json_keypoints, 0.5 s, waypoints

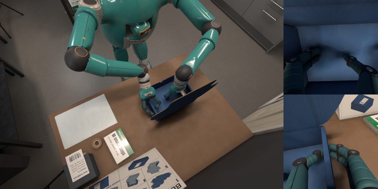R 602 -131 38, 77 -7 -64, -10 -99 -2, 6, tips 0 -20 144, 12 3 145, -12 4 145. L 566 34 19, 6 1 -100, -4 -100 -1, 60, tips 0 41 145, 12 -36 146, -12 -37 146. Base. Camera 782 -291 808, -36 18 -92, 42 91 1
{"right": {"points": [509.9, -122.9, 114.5, 603.4, -117.8, 38.3, 600.7, -143.9, 37.8], "thumb": [0.0, -19.9, 144.3], "index": [11.5, 2.9, 144.5], "middle": [-11.5, 4.0, 144.9]}, "left": {"points": [559.1, 33.0, 139.1, 564.4, -6.5, 19.0, 567.9, 73.7, 19.6], "thumb": [0.0, 40.9, 145.4], "index": [11.5, -35.7, 146.4], "middle": [-11.5, -37.4, 145.8]}, "base": [0.0, 0.0, 0.000]}

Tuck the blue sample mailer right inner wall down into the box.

{"right": {"points": [511.3, -126.5, 89.5, 604.0, -125.8, 12.6, 601.6, -146.9, 12.5], "thumb": [0.0, -14.2, 142.4], "index": [11.5, 1.9, 143.5], "middle": [-11.5, 0.7, 143.6]}, "left": {"points": [557.1, 36.7, 124.4, 562.1, 0.2, 4.9, 564.9, 70.9, 4.3], "thumb": [0.0, 33.3, 145.0], "index": [11.5, -34.4, 146.7], "middle": [-11.5, -33.2, 146.5]}, "base": [0.1, -0.2, -0.001]}
